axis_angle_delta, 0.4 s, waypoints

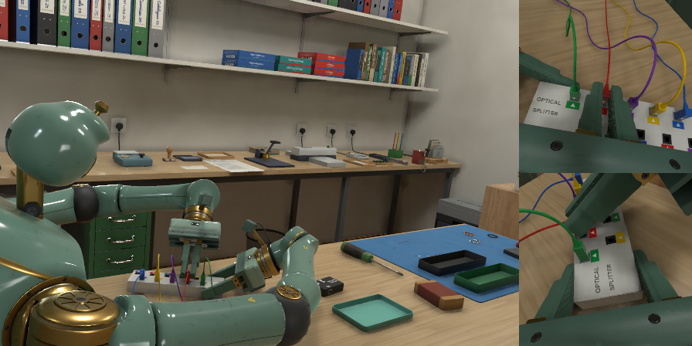R 612 -12 15, -60 62 -50, 71 70 1, 60. L 570 11 51, -58 -57 -59, -70 72 -1, 8. Camera -63 -754 464, 72 67 -19, 69 -72 10

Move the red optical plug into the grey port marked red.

right position: 0.0 -0.1 -0.2; rotation: -0.62 -0.77 -0.12 0.6; gripper: 5.0
left position: 0.0 0.0 -1.0; rotation: 0.83 0.56 -0.01 0.5; gripper: 0.0
